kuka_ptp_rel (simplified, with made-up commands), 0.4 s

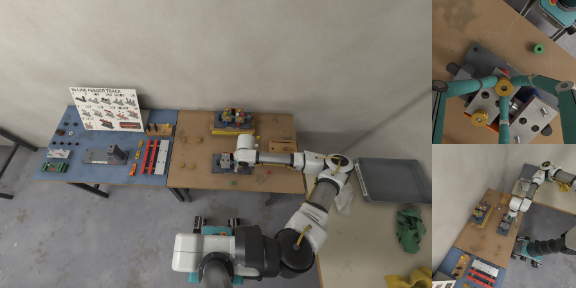R joints 75 44 -101 123 68 -79 -12, 449 -115 97, 0 0 -100, -9 100 0, 22, tips 0 -17 198, 15 9 199, -15 9 199. Torso joints 487. Base. Camera 41 -4 1172, 45 3 -89, 5 -100 0

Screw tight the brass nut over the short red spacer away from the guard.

PTP_REL {A1 -4.75, A2 0.12, A3 5.07, A4 -0.31, A5 -1.66, A6 -3.08, A7 47.74}
GRIP(7.2)
SET_thumb({thumb_x 0.0, thumb_y 4.0, thumb_z -2.0})
SET_index({index_x -4.0, index_y -2.9, index_z -3.0})
SET_middle({middle_x 5.0, middle_y -3.1, middle_z -3.0})
SET_torso({t1 1.5})
